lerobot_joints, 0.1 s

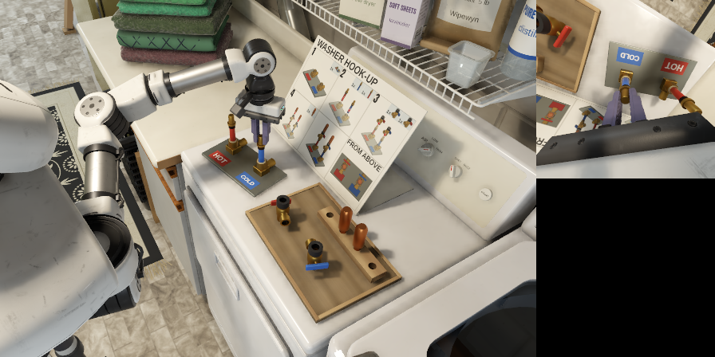R joints -68 105 77 92 74 102 124, 727 176 1039, 1 0 -100, -47 88 0, 14. Torso joints 594. Base. Camera 200 -500 1730, 45 56 -70, 78 -63 0
{"j1.pos": -68.3, "j2.pos": 105.3, "j3.pos": 76.8, "j4.pos": 92.2, "j5.pos": 73.8, "j6.pos": 101.8, "j7.pos": 124.3, "grip.pos": 13, "t1.pos": 594.1, "forward.pos": 0.0, "left.pos": 0.0, "turn_left.pos": 0.0}

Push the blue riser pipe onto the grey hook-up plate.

{"j1.pos": -68.5, "j2.pos": 105.3, "j3.pos": 76.5, "j4.pos": 92.5, "j5.pos": 73.9, "j6.pos": 101.5, "j7.pos": 124.2, "grip.pos": 26, "t1.pos": 594.3, "forward.pos": -0.2, "left.pos": -0.1, "turn_left.pos": 0.0}
